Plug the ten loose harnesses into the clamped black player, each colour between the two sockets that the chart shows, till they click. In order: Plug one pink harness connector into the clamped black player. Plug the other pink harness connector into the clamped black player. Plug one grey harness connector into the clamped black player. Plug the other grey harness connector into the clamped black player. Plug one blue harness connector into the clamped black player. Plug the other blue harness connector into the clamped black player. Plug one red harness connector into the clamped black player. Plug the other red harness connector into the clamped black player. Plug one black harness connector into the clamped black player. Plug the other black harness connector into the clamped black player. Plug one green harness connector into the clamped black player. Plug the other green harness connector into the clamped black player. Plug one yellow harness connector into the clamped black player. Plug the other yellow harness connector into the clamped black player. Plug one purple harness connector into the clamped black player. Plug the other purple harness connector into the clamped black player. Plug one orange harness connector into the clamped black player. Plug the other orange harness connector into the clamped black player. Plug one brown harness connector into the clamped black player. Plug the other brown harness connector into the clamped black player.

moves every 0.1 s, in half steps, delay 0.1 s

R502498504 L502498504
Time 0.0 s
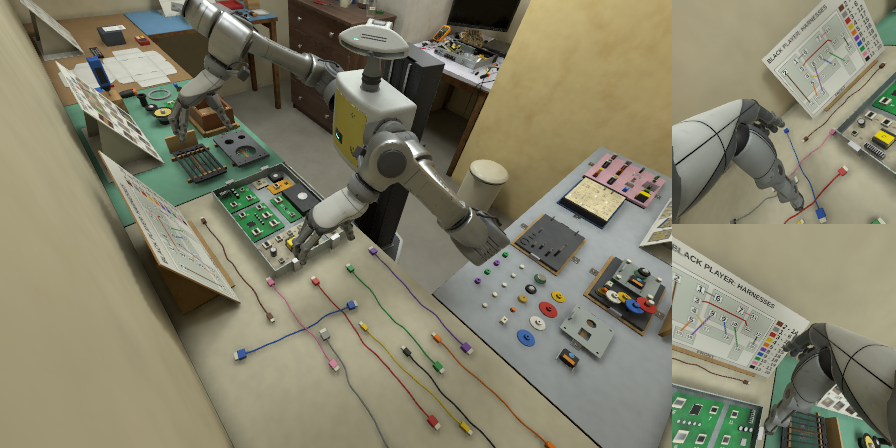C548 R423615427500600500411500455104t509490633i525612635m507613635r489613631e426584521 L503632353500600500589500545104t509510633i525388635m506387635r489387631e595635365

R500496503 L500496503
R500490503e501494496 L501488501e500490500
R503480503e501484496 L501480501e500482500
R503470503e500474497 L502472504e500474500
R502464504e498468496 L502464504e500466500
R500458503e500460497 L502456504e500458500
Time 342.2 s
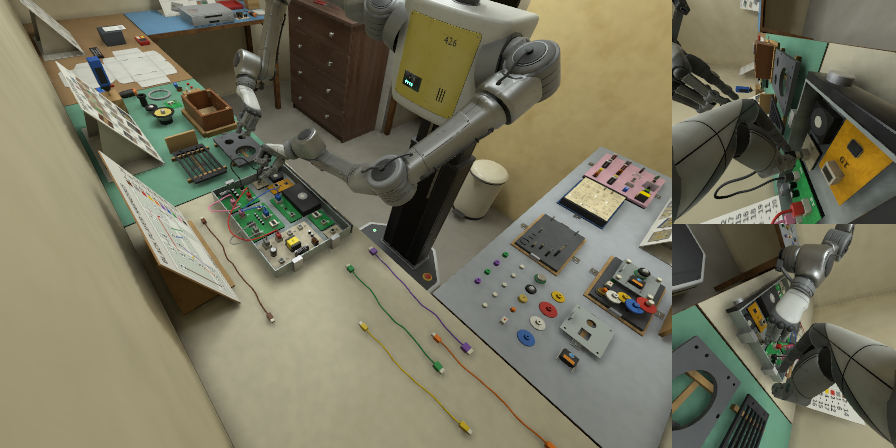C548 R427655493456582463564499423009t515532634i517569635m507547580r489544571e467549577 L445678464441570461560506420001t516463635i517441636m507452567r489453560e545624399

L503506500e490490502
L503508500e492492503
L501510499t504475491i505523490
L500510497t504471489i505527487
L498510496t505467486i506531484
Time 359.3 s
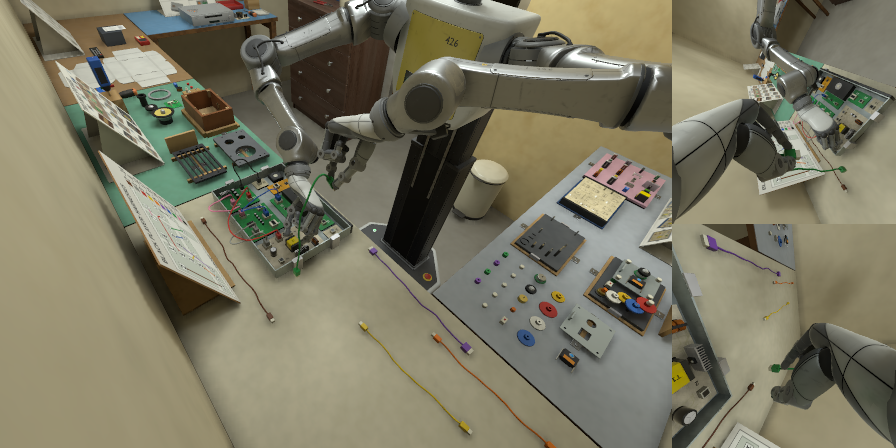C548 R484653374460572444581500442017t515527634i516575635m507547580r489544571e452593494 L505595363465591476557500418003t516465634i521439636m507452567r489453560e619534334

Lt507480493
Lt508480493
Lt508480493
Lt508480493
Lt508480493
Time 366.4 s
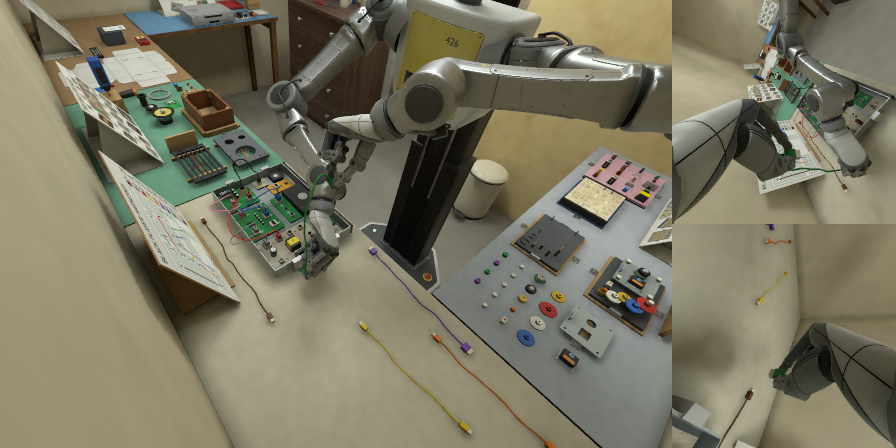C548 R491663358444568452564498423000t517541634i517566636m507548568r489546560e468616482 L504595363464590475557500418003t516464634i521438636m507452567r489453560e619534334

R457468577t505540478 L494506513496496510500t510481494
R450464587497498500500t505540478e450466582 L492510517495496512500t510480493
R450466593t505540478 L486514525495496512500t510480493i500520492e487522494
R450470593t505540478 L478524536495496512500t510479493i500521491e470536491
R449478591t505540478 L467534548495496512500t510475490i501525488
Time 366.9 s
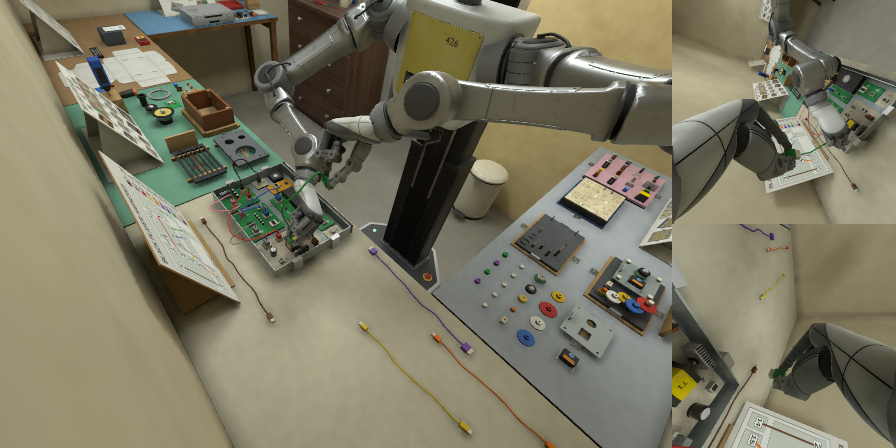C548 R480655377444567451564497424000t517541634i517566636m507548568r488547560e458610500 L502597366458586471560502420003t516464634i521438636m507452567r489453560e618537333

R450486590t505540478 L455544561496496510500t511471488i504529486
R450488587t505540478 L448550572496496510500t511467485i506531484
R450488587500500500500t505540478 L444556579496498510500t511463482i507535481
R453484587t505540478 L443558580496498510500t512460480i509537479
R454482588t505540478 L443558580496496510500t512461480
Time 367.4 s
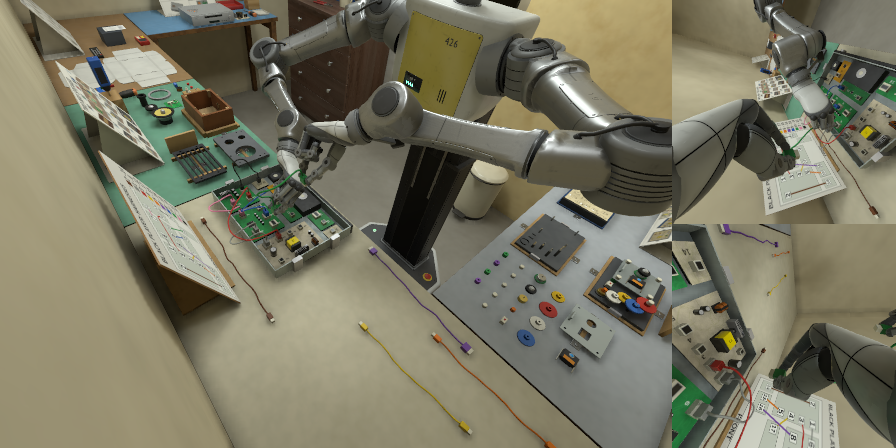C548 R467651400445567451565497424000t517541634i517566636m507548568r488547560e452602525 L489609382452581466562504422002t516464634i517438635m507452567r489453560e601557331

R453478587499500501500t505540478 L441558582495496512500t512461480i509538478
R453480584t505540478 L440560581495498512500t511461480
R453482584500498500500t505540478 L441560579496498510500t511461480
R453484584t505540478 L443560578496498510500t511462480
R456488584t505540478 L444560579496496510500t511461480e425582567
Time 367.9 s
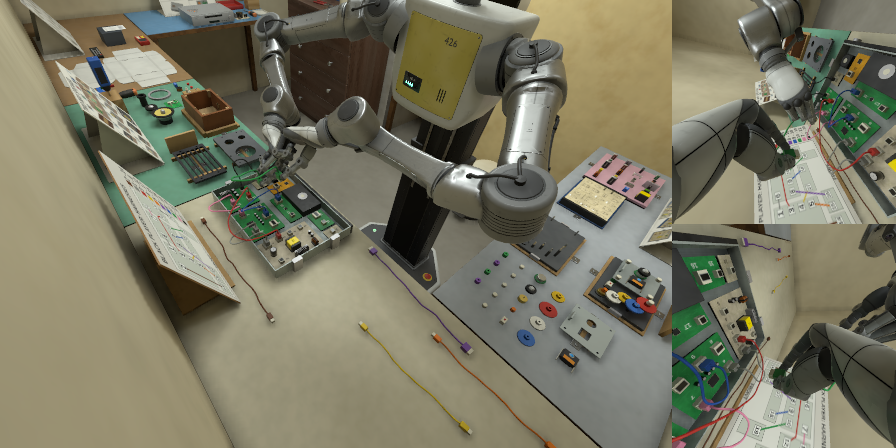C548 R454646423445566450565497424000t517541634i517566636m507548568r488547560e453590549 L473625403447576463564507424002t516463634i517438635m507452567r489453560e577584340

R457492583t505540478 L444560579496496510500t511461480e431576572
R456492584t505540478 L443558580495498509500t511462480
R456494584499500501500t505540478 L443560578495498509500t511462480
R456494581t505540478 L444560576498498509500t511462480
R461494575t505540478 L449566570497498506500t511462481
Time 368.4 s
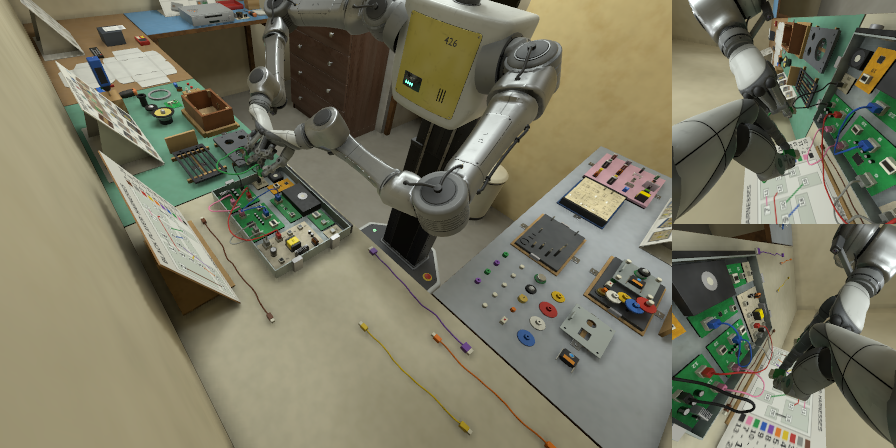C548 R442644445445566449565496424000t517541634i517566636m507548568r488547560e461579569 L456640424443571458566509425002t516463634i517438635m507452567r489453560e559604359

R467494562500500500500t505540478 L457572559497500506500t511462481
R475496548t505540478 L468580544t511462481
R484498532t505540478 L479586529t511462481e497548557
R492500517t505540478 L491586513t511462481
R497504506t505540478 L497578503t510462481
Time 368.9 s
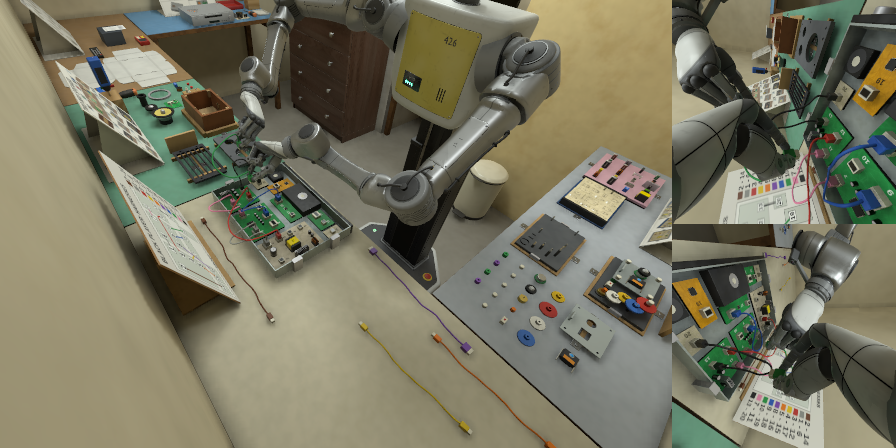C548 R433643461445566449566496425000t517541634i517566636m507548568r488547560e467573579 L445660438441568457566511426002t516463634i517438635m507452567r489453560e553620379

R503506500t505540478 L501564499t510462481
R503508500t505540478 L503546497t510462481
R503506500t505539478 L503530500t510463482i508537479
R503504500t505539478 L503518500t509470487i506531485
Rt505539479 Lt503476491i505525489m500499499r500500499
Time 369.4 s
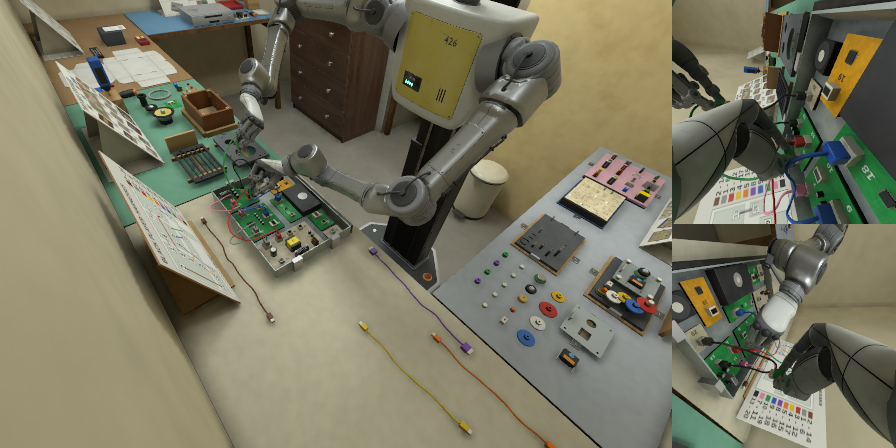C548 R432645461445566449566496425000t517541634i517566636m507548568r488547560e467574579 L444676439441568457566511426002t516463634i517438635m507452567r489453560e556628386

Rt505539479 Lt502481494i504521492
Rt505539479 Lt502480494
Rt505539479 Lt502480494m500500501r500500501
Rt505539479 L503498500t502479493i500521491
Rt505539479 Lt502479493
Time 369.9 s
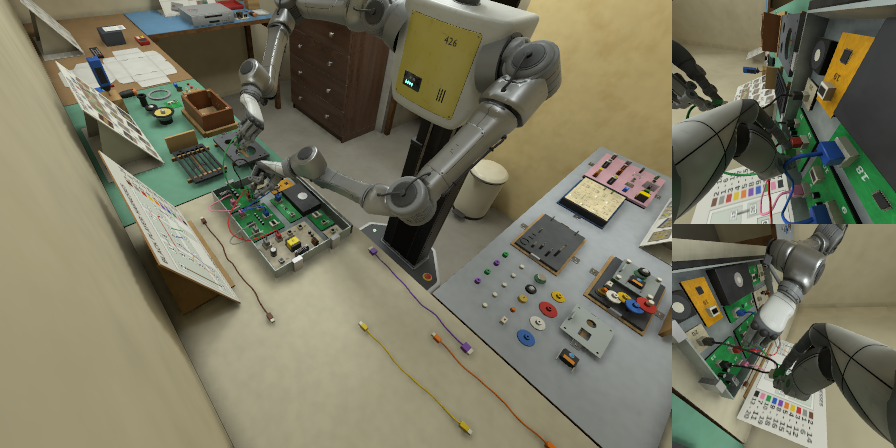C548 R432646461445566449566496425000t517541634i517566636m507548568r488547560e467575579 L444677439440568457566511426004t516464635i522439636m507451566r489453559e557629386

Rt505539479 Lt502479493
Rt505539479 Lt502479493
R506496497t505539479 L506498497t502478493i504521492
Rt505539479 Lt502478493
Rt505539479 Lt502478493
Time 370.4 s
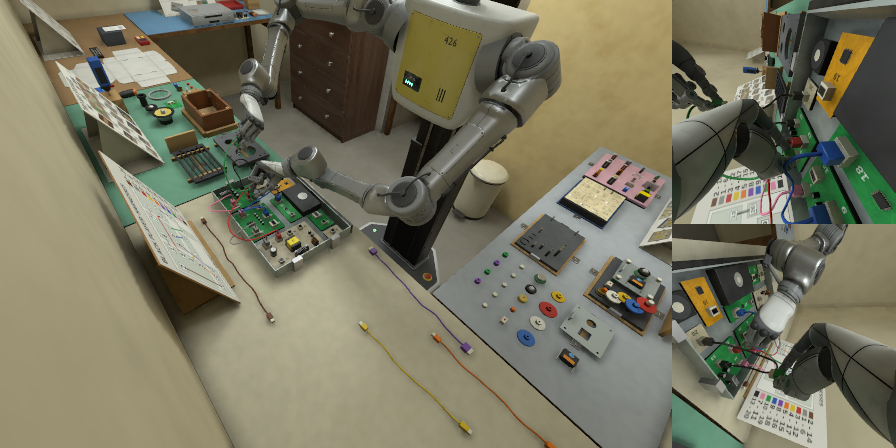C548 R432646461445566449566496425000t517541634i517566636m507548568r488547560e467575579 L445677438440568457566511426004t516465635i518439636m507451567r489453560e557629386

R504498501t505539479 Lt502478493i500522491
Rt505539479 Lt502478493
Rt505539479 Lt502478492
Rt505539479 Lt502477492
Rt505539479 Lt503477492
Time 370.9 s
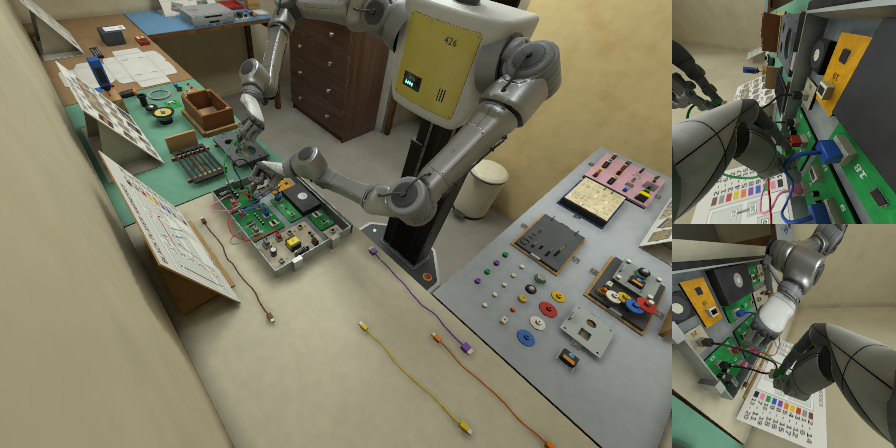C548 R433646461445566449566496425000t517541634i517566636m507548568r488547560e467575579 L445677438440568457566511426004t516465635i518439636m507451567r489453560e557629386

Rt505539479 L508498494t502478492
Rt505539479 L512500487t502478492
Rt505539479 L516500482t502478492
Rt505539479 L519500482t502478492e508496483
Rt505539479 L518498481t502478492
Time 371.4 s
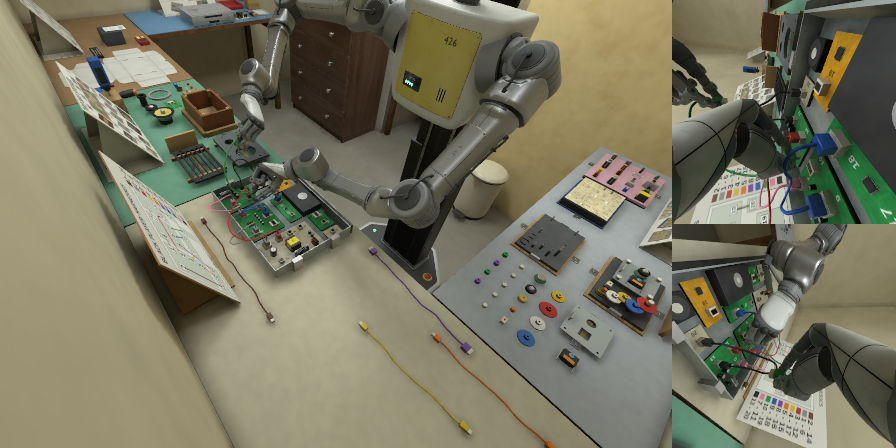C548 R433646461445566449566496425000t517541634i517566636m507548568r488547560e467575579 L447677436440568457566511426004t516464635i518438636m507451567r489453560e559629384

Rt505539479 L515496484t502478492
Rt505539479 L512496487t502478492
R503498500t505539479 L510496492t502478492
Rt505539479 L507496495t502478492
Rt505539479 Lt502478492
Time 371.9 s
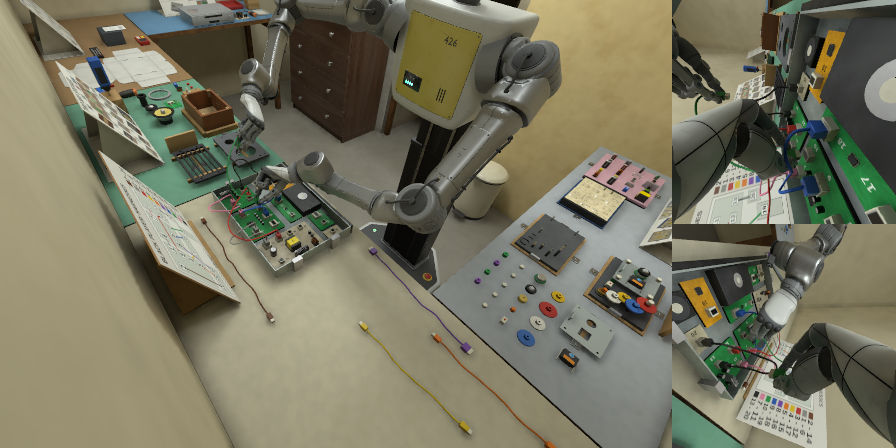C548 R433646461445566449566496425000t517541634i517566636m507548568r488547560e467575579 L450677433440568457566511426004t516464635i518438636m507451567r489453560e561628380

Rt505539479 Lt502478492
Rt505539479 Lt502478492
Rt505539479 Lt502478492
Rt505539479 Lt502478493
Rt505539479 Lt502478493
Rt505539479 L503500500501502496500t502478492
Rt505539479 L506502500505506491500t502477492
Rt505539479 L506504500507506493500t502477492
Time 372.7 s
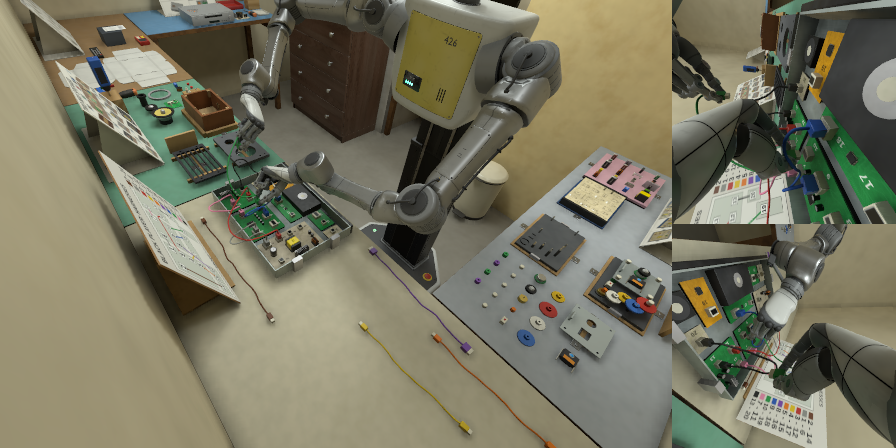C548 R433646461445566449566496425000t517541634i517566636m507548568r488547560e467575579 L450677432441569458566510425004t516465635i518439636m507451567r489453560e561628379

Rt505539479 L504506498t502478492
Rt505539479 L503508500t502478492
Rt505539479i508458477 L503506500t502478492
Rt505539479 L503506500t502478492
Rt505539479 L503508500t502478492
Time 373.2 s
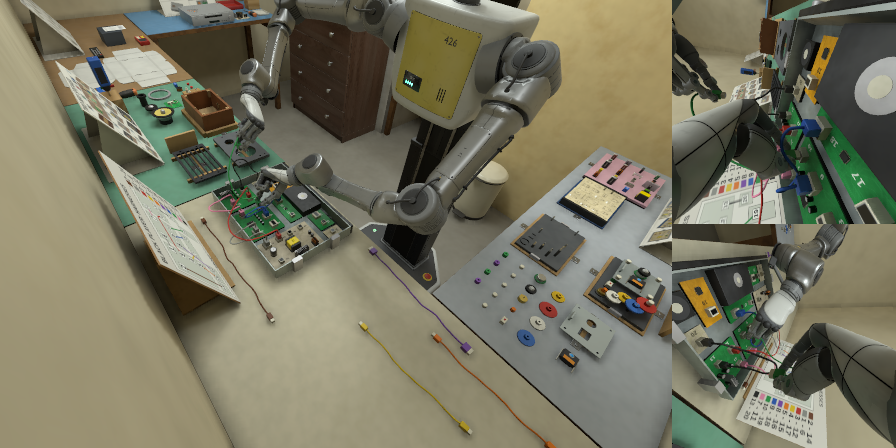C548 R433646461445566449566496425000t517541634i517566636m507548568r488547560e467575579 L450679432442572461564510424004t516465635i518439636m507451567r489453560e561627378

Rt505539479 L501510499t503474491i504526489
Rt505539479 L500512497t504470488i505530486
Rt505539479 L501512496t504466485i506534483
Rt505539479 Lt505462483i508537480
Rt505539479 Lt506459480i509540477
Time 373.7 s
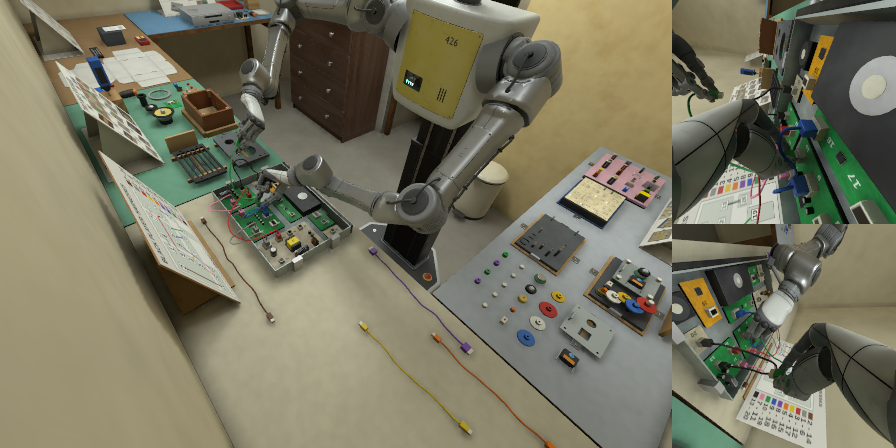C548 R433645461445566449566496425000t517541634i517566636m507548568r488547560e467575579 L450680432442572461564511424003t516464635i517439636m507451567r489453560e561628379

Rt505539479 Lt506457478i509542475
Rt505539479 Lt506457478
Rt504539479 L500508497t506457478
Rt504539479 L498510496t506457479
Rt504539479 L498514496t506457479
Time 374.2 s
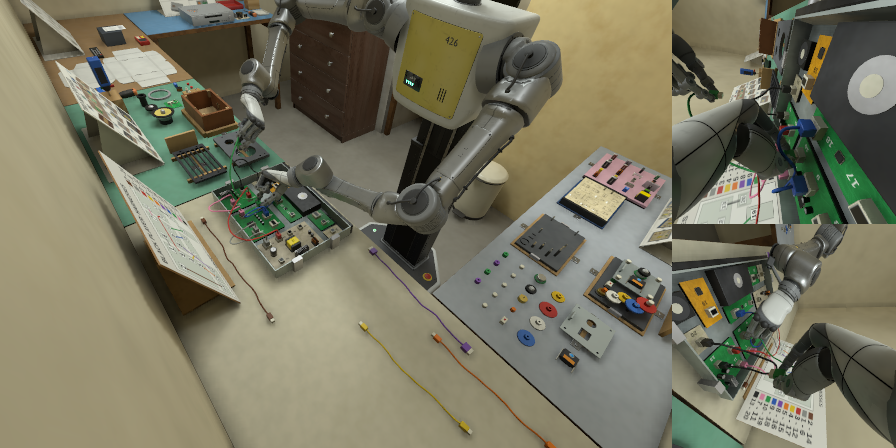C548 R433645461445566449566496425000t517541634i517566636m507548568r488547560e467575579 L450680432442572461564511424003t516464634i517439636m507451567r489453560e561628379

Rt504539479 L497518494t506457478
Rt504539479 L497518494t506457478
Rt504539479 Lt506457478
Rt504539479 L498512496t506457478
Rt504539479 Lt506457478
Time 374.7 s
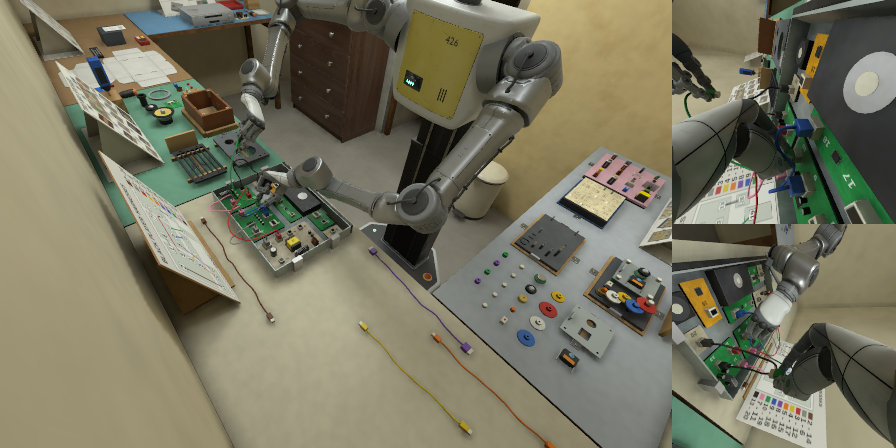C548 R433645461445566449566496425000t517541634i517566636m507548568r488547560e467575579 L450681432442572461564510424003t516464634i517439636m507451567r489453560e561628379

Rt504539479 Lt506457478
Rt504539479 Lt506457478
Rt504539479 Lt506457478
Rt504539479 L500510497t506457478
Rt504539479 L500506497t506457478
Rt504539479i508458476 L501500499t506458479
Rt504539479 L503498500t504465484i507535481m500500502r500501502
Rt504539479 Lt502483494i503515493m500501505r500502505
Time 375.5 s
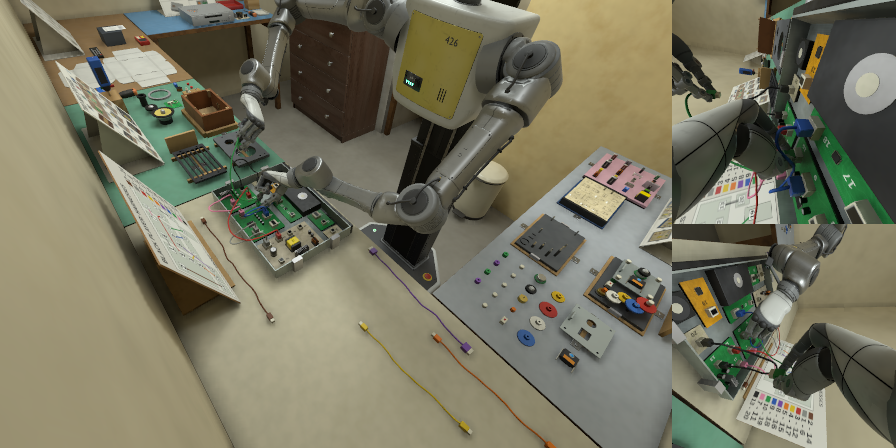C548 R433646461445566449566496425000t517541634i517566636m507548568r488547560e467575579 L450681432442572461564510424003t516464634i517439636m507451567r489453560e561628379

Rt504539479 Lt500501499i500496499m500504509r500503509
Rt504539479 Lt499504500i498492500m500501506r500502508
Rt504539479 Lt499505500i498492500m500500503r500501506
Rt504539479 Lm500500502
Rt504539479 Li500498500m500500502
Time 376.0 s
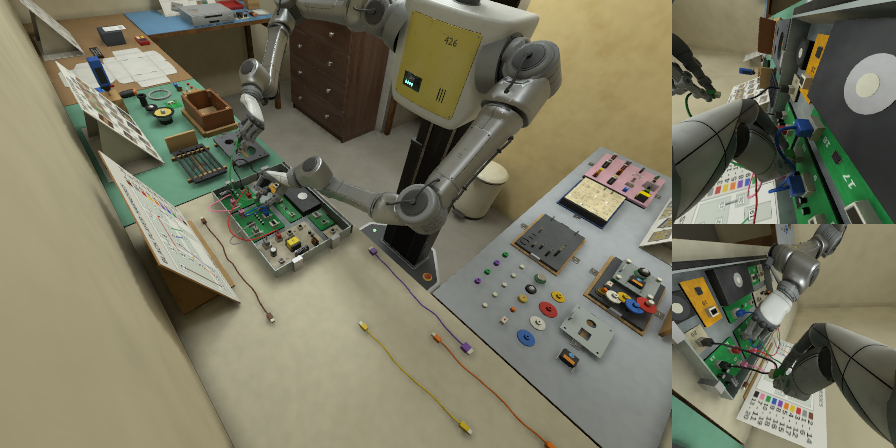C548 R433646461445566449566496425000t517541634i517566636m507548568r488547560e467575579 L450681432442572461564510424009t516468634i516432636m507453576r489456570e562628379

Rt504539479 Lm500500502
Rt504539479 L509492502i500501500m500500502
Rt504539479 L513484506m500500502
Rt504539479 L520466513t500499500m500500502
Rt504539479 L525446520
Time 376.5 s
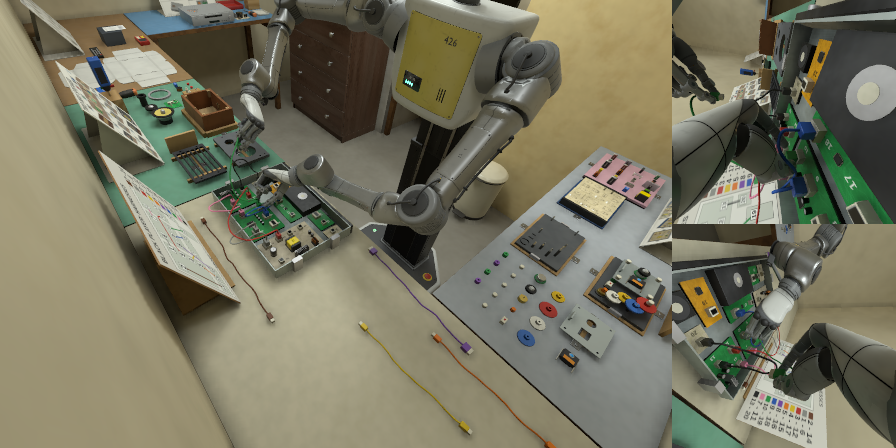C548 R433646461445566449566496425000t517541634i517566636m507548568r488547560e467575579 L452679433442572461564510424011t515469634i516430636m507453579r489456571e562628378

Rt504538479 L525424520e482462475
Rt504538479 L523406519e473450470
R508496500t504539479 L523400510e475446469
R517496499t504539479 L523402505499500499500e476444470
R537498498t504538479 L537424496496500496500
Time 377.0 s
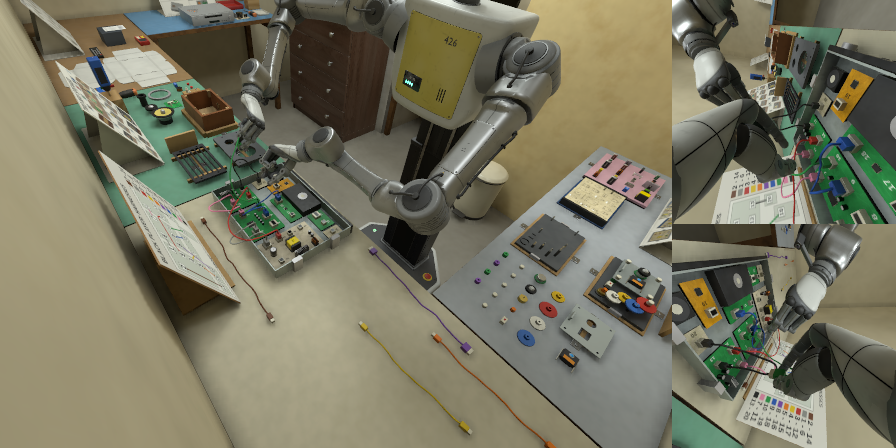C548 R434645461445566449566496425000t517541634i517566636m507548568r488547560e467575579 L458655438442572461564510424010t515468634i516431636m507453580r489456571e558616369

R558502499t504538479 L553458489494500495500
R576514499t504538479 L569500484491500495500
R586528498t504538479 L576534482490500493500
R579546496t504538479 L569548484493500493500
R564564496t504538480 L555548485494500495500
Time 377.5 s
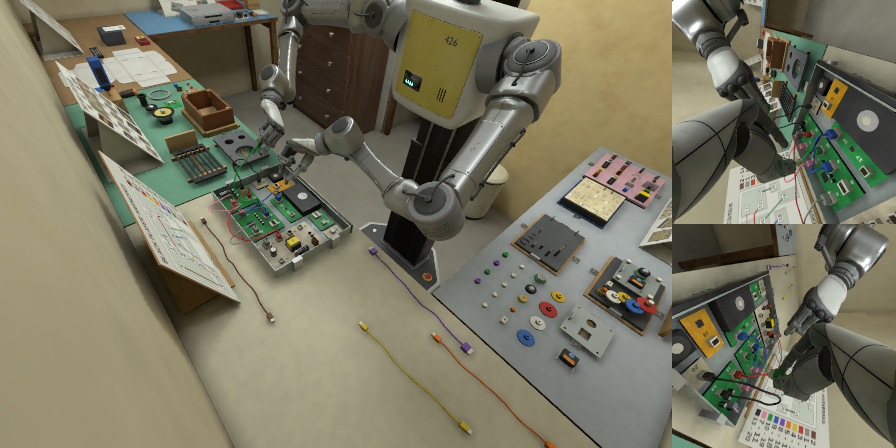C548 R450650461445566449565496424000t517541634i517566636m507548568r488547560e471581583 L473654434445572457564503423010t515468634i516431636m507453580r489456571e562614363

R545580498t504538480 L536536490
R531586499t504538480 L522522496e511508497
R521580500t504538480 L513510498
R513566501t504538480 L510504498
R508546500t504538480
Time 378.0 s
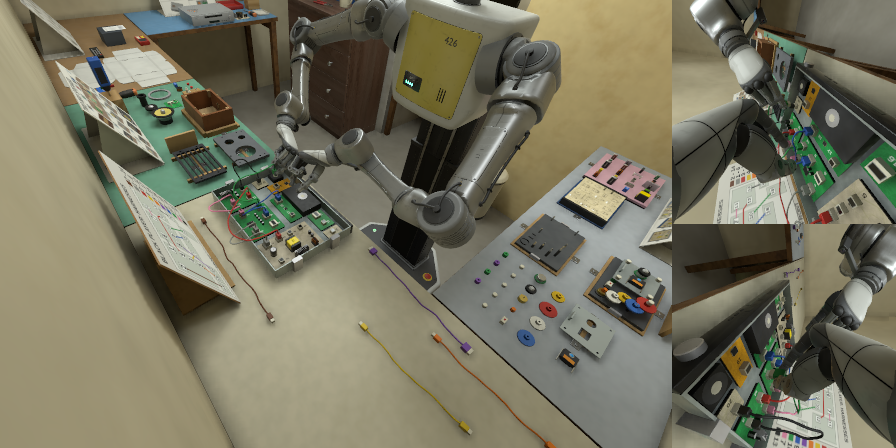C548 R459671460445566449565496425000t517541634i517566636m507548568r488547560e480602583 L480661433446572456564500423010t515468634i516431636m507453580r489456571e569618362

R506530500t504538480
R503514500t504538480
Rt504538480
Rt504538480
Rt504538480
R503498500t504538480
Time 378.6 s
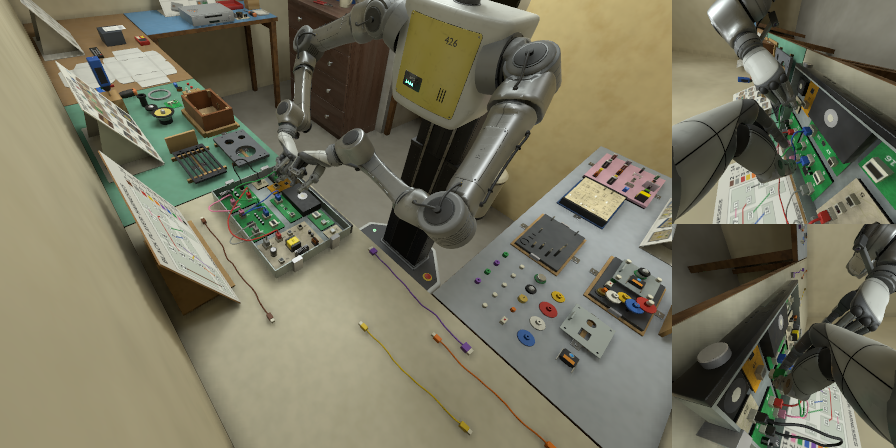C548 R460677460445566449566496425000t517541634i517566636m507548568r488547560e482608582 L481662433446572456564500423010t515468634i516431636m507453580r489456571e569618361

Rt504538480
Rt504538480
R501502499499500501500t504538480
R501508499494500503500t504538480
R501510499t504538480 L503500500
R503508500t504538480
R503506500t504538480
R503508500t504538480
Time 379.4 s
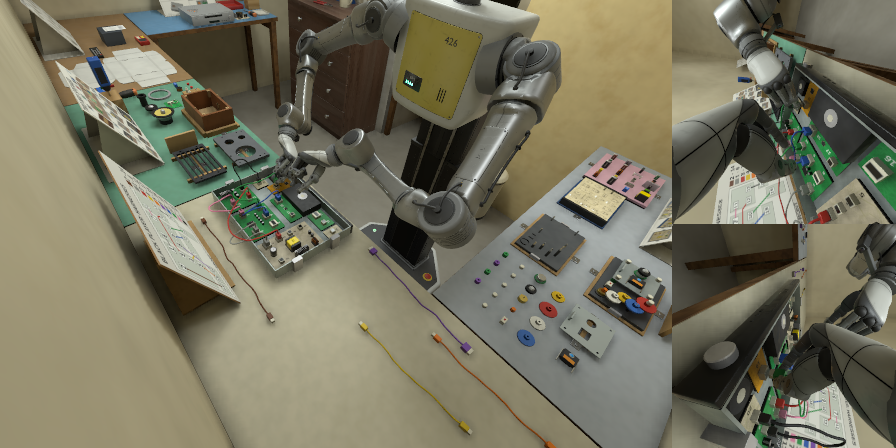C548 R460679460444564447566495425000t517541634i517566636m507548568r488547560e485612582 L481662433446572456564500423010t515468634i516431636m507453580r489456571e569618361

R503508500t504538480
R503508500t504538480
R503510500t504538480
R503512500t504538480
Rt505538480
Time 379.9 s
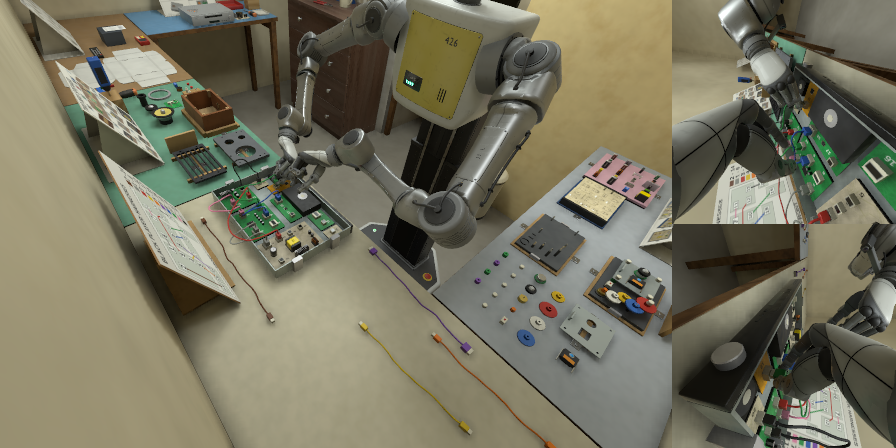C548 R460680460444564447566495425000t517541634i517566636m507548568r488547560e486613582 L481662433446572456564500423010t515468634i516431636m507453580r489456571e569618361

Rt505538480
Rt505538480
Rt505538480
Rt505538480
R503512503t505538480
R503516503t505538480
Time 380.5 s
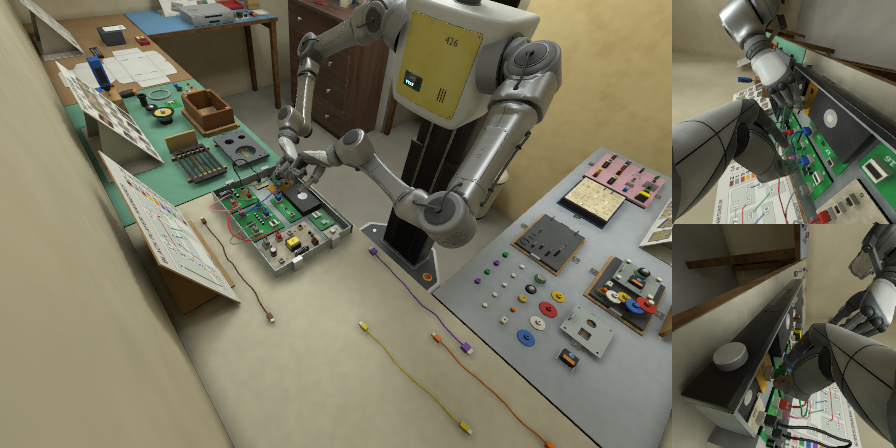C548 R460681460444564447566495425000t517541634i517566636m507548568r488547560e486614581 L481662433446572456564500423010t515468634i516431636m507453580r489456571e569618361

R503516500t505538480
R501514499t505538480
Rt505538480
R504512501t505538480
Rt505538480
Rt505540479i508459478
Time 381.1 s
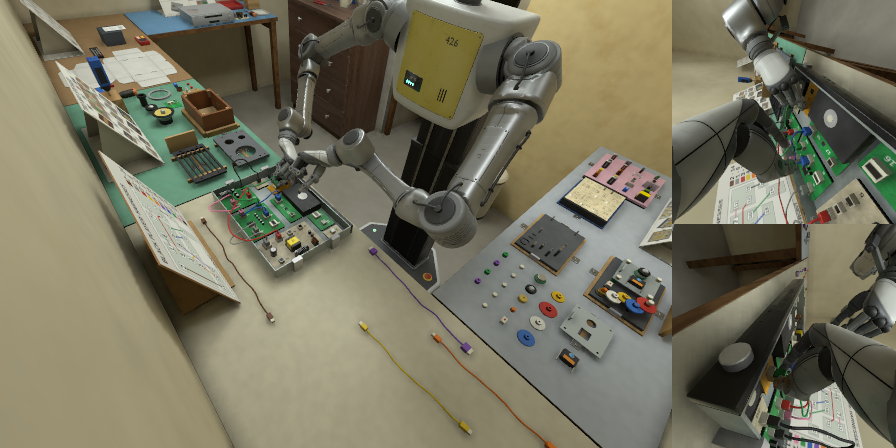C548 R460682460444564447566495425000t517541634i517566636m507548568r488547560e487615581 L481662433446572456564500423010t515468634i516431636m507453580r489456571e569618361

Rt505540479
Rt505540479
R504510501t505540478
R504506501t505540478
R503500500t504535483i507464482
R503500500t502515495i503484495
R503500500t500499500i499500500
Ri500501500
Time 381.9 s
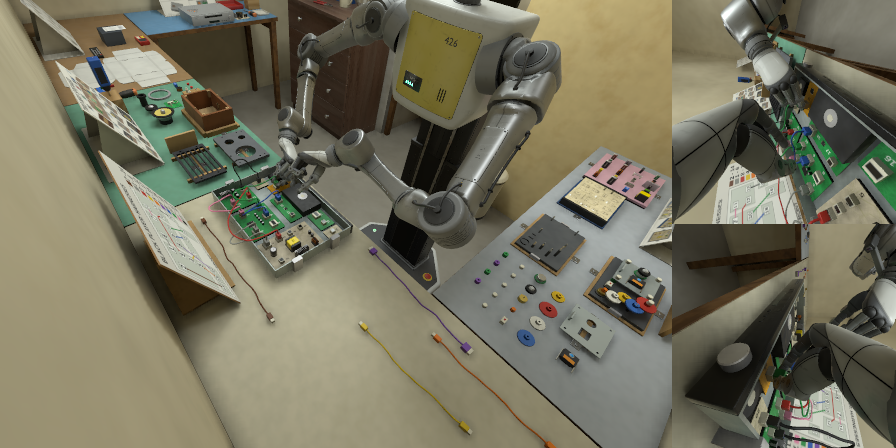C548 R460682460444564447566495425001t517540634i517566636m507548568r488547560e486614581 L481662433446572456564500423010t515468634i516431636m507453580r489456571e569618361

hold
Rt500500499i500500499
Rt500499499i500501499
Rt499493500i499505500m500500502r500499502
Rt498490500i499507500m500500504r500499505 L503498500
Rt499493500i500504500m500499504r500499506
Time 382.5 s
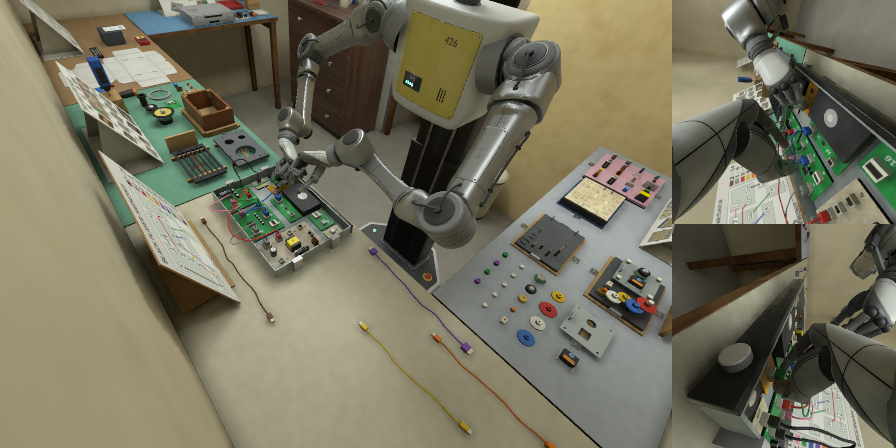C548 R460682460444564447566495425007t516536634i516570635m507548568r488547560e487614581 L481662433446572456564500423010t515468634i516431636m507453580r489456571e569618361

Ri500499500m499499508r500499506 Lt500501500i500499500
R507492504i500497500r501499505 L506494487506496500500
R513484509t500501501i500497500m500500505r501498504 L510486471513490498500
R520466513r500498503 L518480454520484499500
R526446516m500500502r500499502 L521476441525480499500
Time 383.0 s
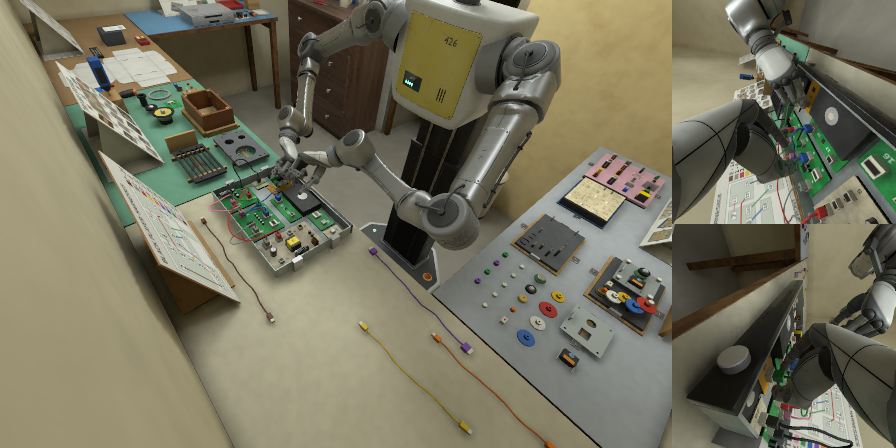C548 R461681461444564448565495425014t515529634i516572636m507547578r489544569e487613583 L481661430448574457566503425011t515469634i516430636m507453580r489456571e572618360

R523426513 L524474435531476499500
R514410505500498500500t500499500 L523472434531476499500e565494465
R499402486501496501500t500498500i500501500m500500501 L524476430531476499500e566490466
R484402467503496500500 L526480427531476499500e572490468
R468412446501496499500 L535488423532476497500
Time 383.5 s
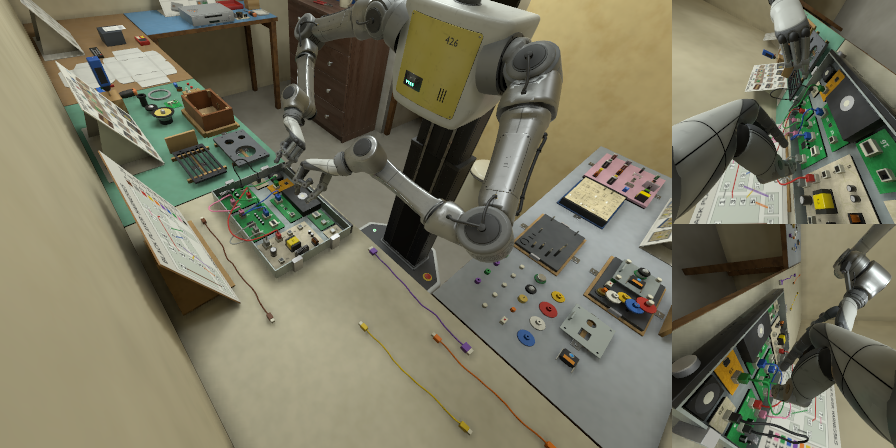C548 R464661463445565447566496425013t515529635i516572636m507547580r489543571e481598587 L487654414457585469580520443012t515469634i516430636m507453580r489456571e589617350

R460428434503494497500 L543496420531476499500
R465446422504492498500 L551504417531476499500
R479462413504490498500 L556510413531476499500
R503476405506490497500 L557512411531476499500
R527486403508488497500 L558514412531476499500e599478493
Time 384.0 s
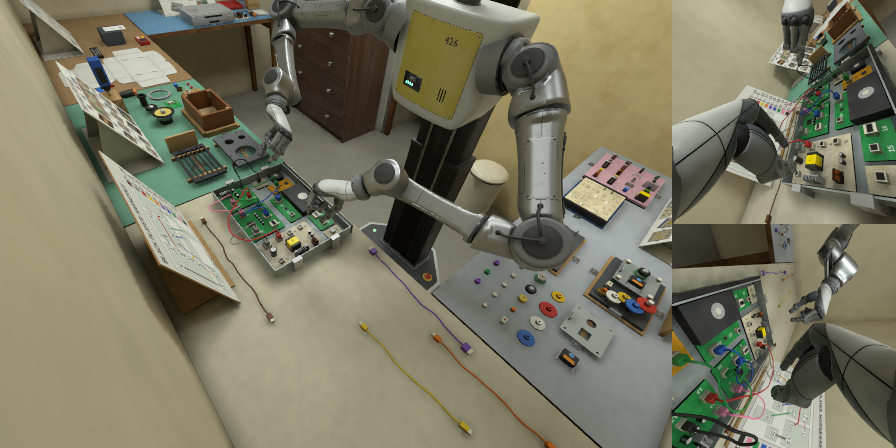C548 R456644444449567446571497429015t515528635i516573636m507547580r489543571e461581570 L499655393464592487590531470012t515469634i516430636m507453580r489456571e614615345

R548488403507488498500 L558514412531476499500e593474496
R558488404506488497500 L558514412531476499500e588474499
R561490407507488495500 L558514412531476499500e579472502
R560490408507488495500 L558514412531476499500e571468502
R552490420506490497500 L557514411531476499500
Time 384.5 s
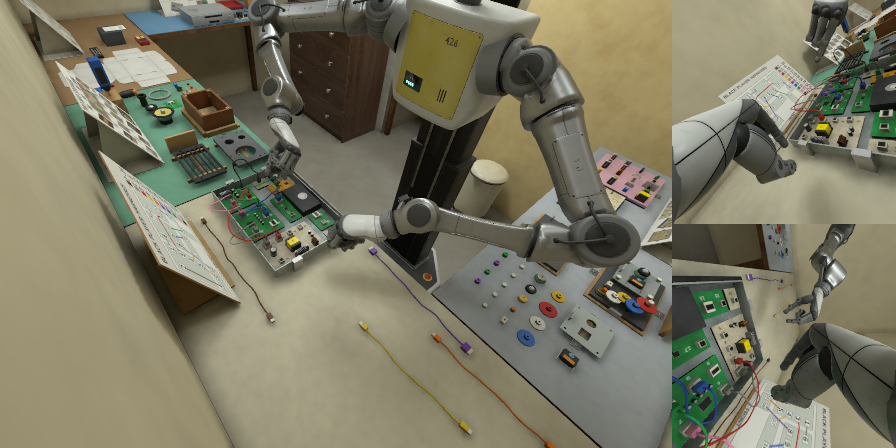C548 R467642418457572445578499437015t515528635i516573636m507547580r489543571e449580541 L514658370466594508594534500012t515469634i516430636m507453580r489456571e639608344

R541492437504492498500 L557516414531476499500
R524494465 L557514414531474499500
R509496490500498500500 L556514415530476497500
L553514421530476497500
L550518424531476496500
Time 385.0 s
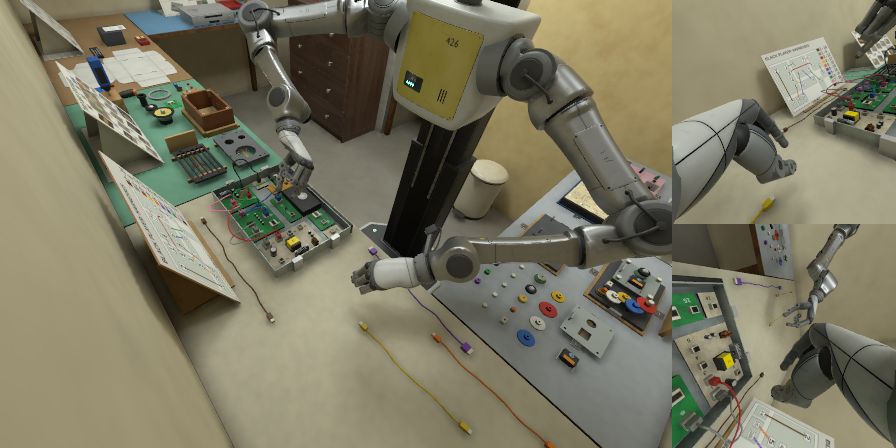C548 R476641404461574446581500442015t515528635i516573636m507547580r489543571e446579524 L529663347464589527591528530012t515469634i516430636m507453580r489456571e654598345

L544524432532476497500
L538526440530476497500
L533530449530476497500
L529532456530476497500
L524534462527478497500
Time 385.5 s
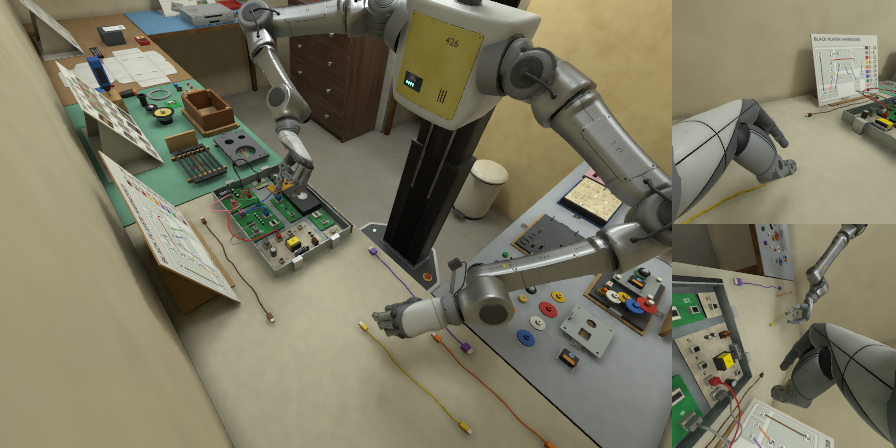C548 R476641404461574445581500442015t515528635i516573636m507547580r489543571e445579524 L540669330458579544582513556012t515469634i516430636m507453580r489456571e656590342

L520536469524482498500
L513532480515488498500
L508526488507492498500
L506514497504496498500
L503504503
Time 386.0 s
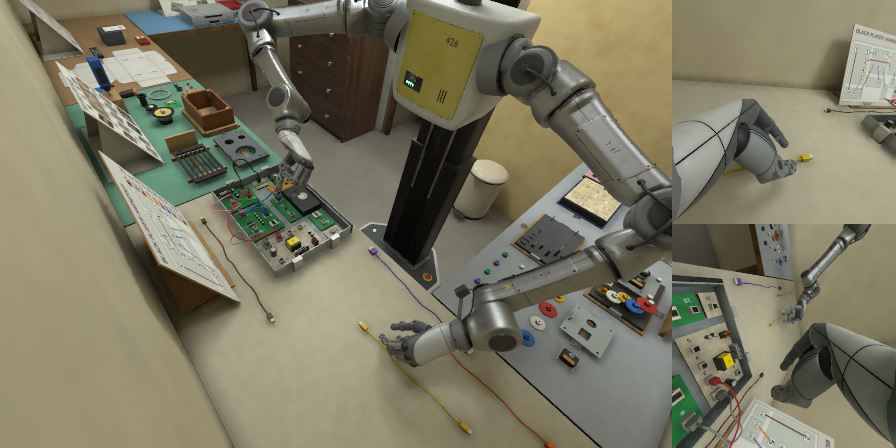C548 R476641404461574445581500442015t515528635i516573636m507547580r489543571e445579524 L545678323452571551573501568012t515469634i516430636m507453580r489456571e652589340

hold
hold
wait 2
L499498504
R499500504 L497498506
R497500506
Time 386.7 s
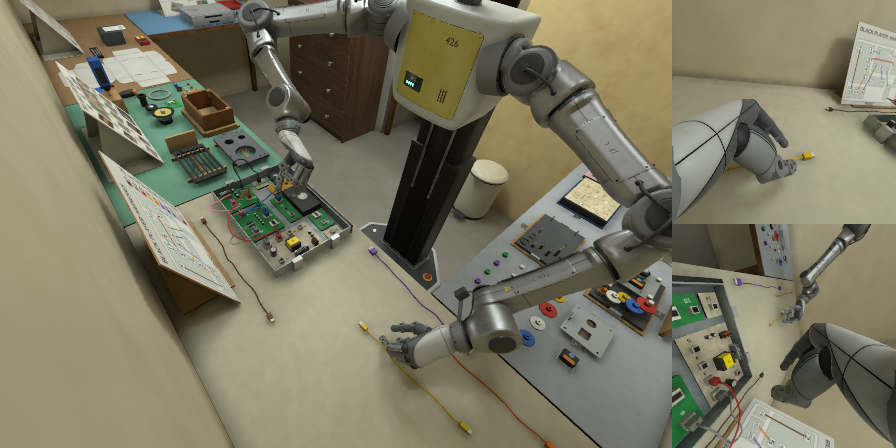C548 R476641404461574445581500442015t515528635i516573636m507547580r489543571e445579524 L545679323452571552573500568012t515469634i516430636m507453580r489456571e651589340

hold
hold
hold
L491504510
L478510518500498500500
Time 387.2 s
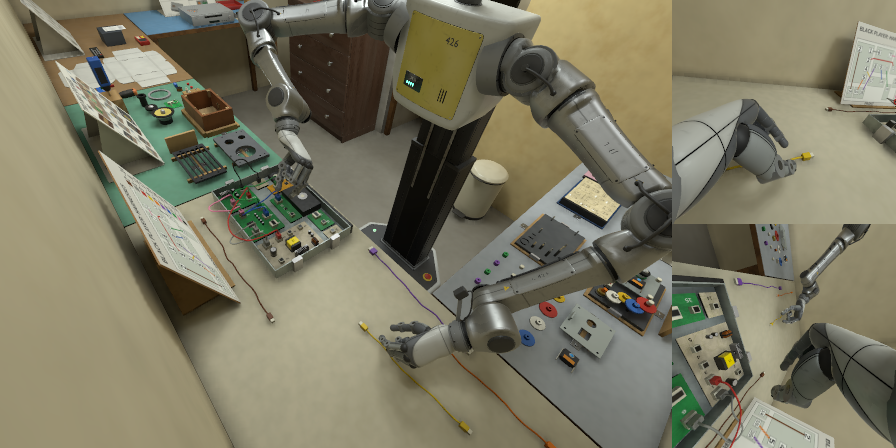C548 R476641404461574445581500442015t515528635i516573636m507547580r489543571e446579524 L544679323452571552573500568012t515469634i516430636m507453580r489456571e651589340

L467514524500496500500
L462516527
L466518526497496500500
L471518523
L482518516
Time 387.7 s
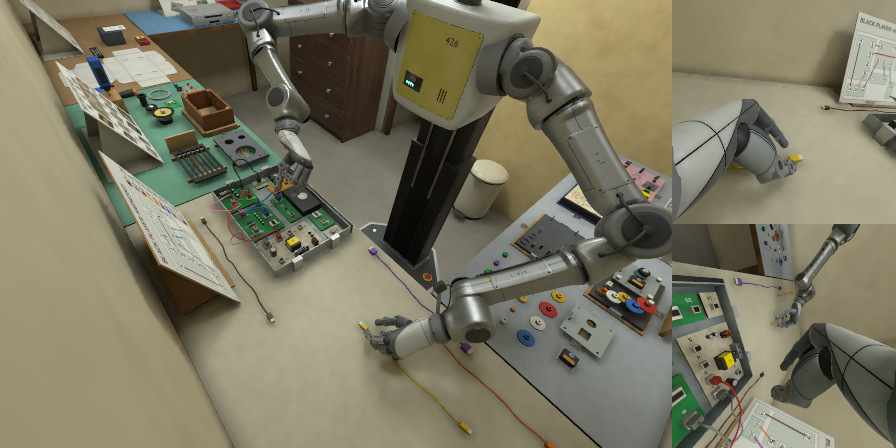C548 R476641404461574445581500442015t515528635i516573636m507547580r489543571e446579524 L536684329451571550571500570012t515469634i516430636m507453580r489456571e650602344

L489516509
L495516506
L497514506
L497510506
L499508504
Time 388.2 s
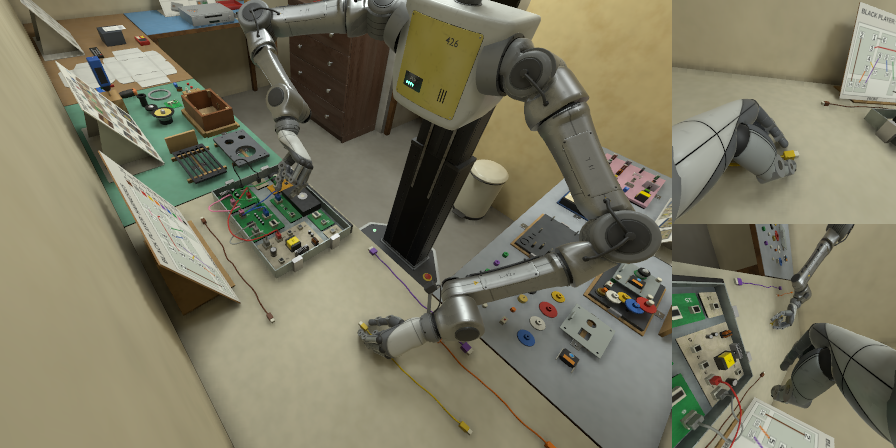C548 R476641404461574445581500442015t515528635i516573636m507547580r489543571e446579524 L533688330450571550571500570012t515469634i516430636m507453580r489456571e648608347

hold
hold
hold
Lt500497500i500504500
Lt501496500i501506500
Lt501495500i501506500
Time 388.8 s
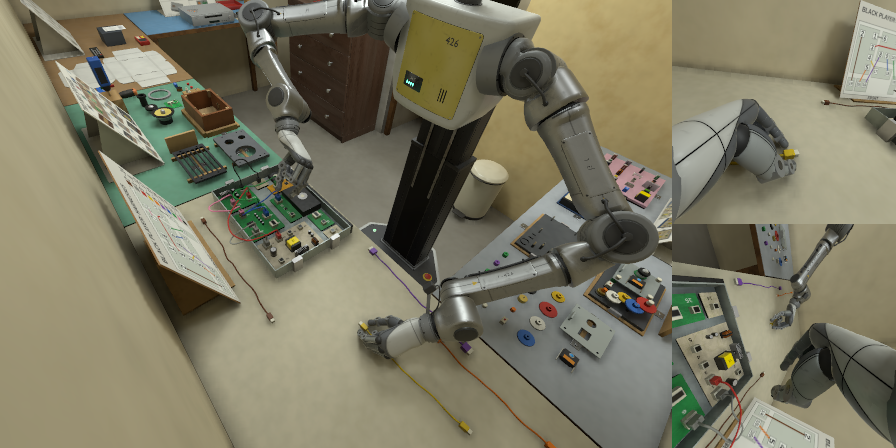C548 R476641405461574445581500442015t515528635i516573636m507547580r489543571e446579524 L533689330450571550571500570010t515468634i517432636m507453580r489456571e648609347

Lt501495500i501506500
Lt501496500i500506500
Lt501495500i500506500
Lt500499499i500503499
Lt502484494i503516493m500500498r500500498
